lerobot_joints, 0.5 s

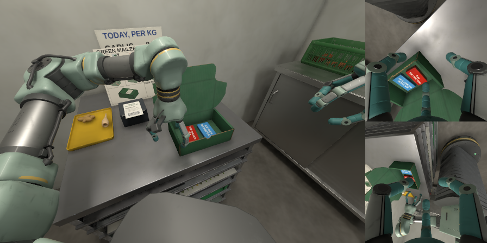R joints 133 57 -114 89 -76 106 -3, 464 -288 1090, 0 50 -87, -100 0 0, 60, tips 0 -38 147, 33 19 147, -33 19 147. L joints 102 32 -81 117 -116 122 160, 406 112 966, 0 0 -100, -41 91 0, 91, tips 0 54 147, 46 -27 147, -47 -27 147. Torso joints 259. Base. Head 11 41. Camera 108 15 1302, 73 15 -66, 20 -98 0
{"right_j1.pos": 132.6, "right_j2.pos": 57.4, "right_j3.pos": -114.4, "right_j4.pos": 88.6, "right_j5.pos": -76.1, "right_j6.pos": 106.2, "right_j7.pos": -2.6, "right_grip.pos": 42, "right_thumb_x.pos": 0.0, "right_thumb_y.pos": -38.3, "right_thumb_z.pos": 146.6, "right_index_x.pos": 32.8, "right_index_y.pos": 18.9, "right_index_z.pos": 146.8, "right_middle_x.pos": -33.0, "right_middle_y.pos": 19.2, "right_middle_z.pos": 146.8, "left_j1.pos": 101.7, "left_j2.pos": 32.2, "left_j3.pos": -81.2, "left_j4.pos": 117.4, "left_j5.pos": -116.5, "left_j6.pos": 121.7, "left_j7.pos": 159.6, "left_grip.pos": 64, "left_thumb_x.pos": 0.0, "left_thumb_y.pos": 53.9, "left_thumb_z.pos": 146.7, "left_index_x.pos": 46.0, "left_index_y.pos": -27.0, "left_index_z.pos": 146.7, "left_middle_x.pos": -46.5, "left_middle_y.pos": -27.1, "left_middle_z.pos": 146.7, "t1.pos": 259.2, "forward.pos": 0.0, "left.pos": 0.0, "turn_left.pos": 0.0, "pan.pos": 11.4, "tilt.pos": 41.4}

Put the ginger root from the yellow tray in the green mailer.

{"right_j1.pos": 132.5, "right_j2.pos": 57.4, "right_j3.pos": -114.4, "right_j4.pos": 88.5, "right_j5.pos": -76.1, "right_j6.pos": 106.2, "right_j7.pos": -2.7, "right_grip.pos": 42, "right_thumb_x.pos": 0.0, "right_thumb_y.pos": -38.2, "right_thumb_z.pos": 146.6, "right_index_x.pos": 32.4, "right_index_y.pos": 19.5, "right_index_z.pos": 146.7, "right_middle_x.pos": -33.3, "right_middle_y.pos": 19.6, "right_middle_z.pos": 146.6, "left_j1.pos": 105.5, "left_j2.pos": 55.6, "left_j3.pos": -82.9, "left_j4.pos": 128.9, "left_j5.pos": -113.6, "left_j6.pos": 123.9, "left_j7.pos": 139.4, "left_grip.pos": 64, "left_thumb_x.pos": 0.0, "left_thumb_y.pos": 53.7, "left_thumb_z.pos": 146.8, "left_index_x.pos": 47.0, "left_index_y.pos": -28.0, "left_index_z.pos": 146.6, "left_middle_x.pos": -46.9, "left_middle_y.pos": -27.2, "left_middle_z.pos": 146.7, "t1.pos": 259.2, "forward.pos": 0.0, "left.pos": 0.0, "turn_left.pos": 0.0, "pan.pos": 11.4, "tilt.pos": 41.4}
